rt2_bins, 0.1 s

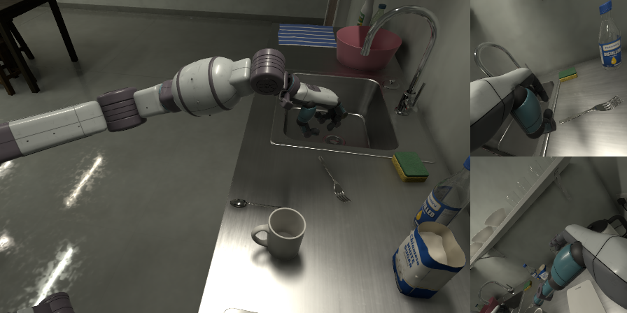R 449 -518 369, 88 40 -24, 42 -91 3, 119, tips 21 -14 152, 30 130 154, 6 130 155. L 1008 -144 108, 19 -16 -97, -92 31 -24, 10, tips 24 -36 132, 26 -79 134, 8 -54 92. Camera 427 -552 637, 41 60 -68, 82 -57 0

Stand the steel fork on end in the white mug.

0 128 128 128 128 128 128 0 128 128 128 128 128 128 128 128 128 132 125 121 134 131 123 230 128 128 128 128 128 128 128 128 128
